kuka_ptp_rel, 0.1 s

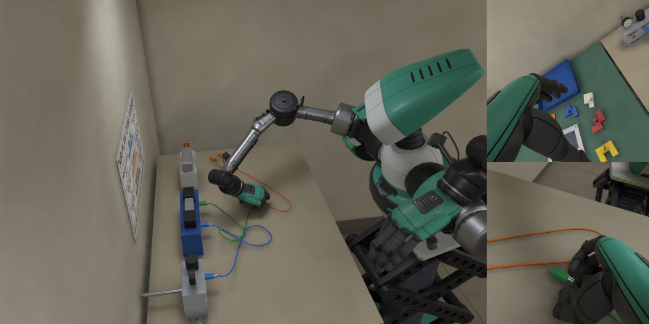R joints 117 33 -125 78 -56 105 57, 468 -263 2, -9 -38 -92, -97 22 0, 13, tips 18 27 106, 18 67 108, 7 44 74, -10 40 66, -22 39 60. L joints 16 92 58 110 100 -111 24, 357 402 377, 0 0 -100, -100 0 0, 96, tips 15 12 123, 21 -106 124, 4 -106 125, -13 -107 122, -28 -104 102. Torso joints 155. Base. Camera 752 881 939, -18 -82 -54, -97 23 -3

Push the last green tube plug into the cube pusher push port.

R: PTP_REL {A1 -0.09, A2 0.75, A3 0.11, A4 -0.48, A5 0.89, A6 -0.26, A7 1.12}
R: GRIP(12.9)
L: PTP_REL {A1 -0.02, A2 0.05, A3 -0.01, A4 -0.03, A5 0.01, A6 0.04, A7 0.00}
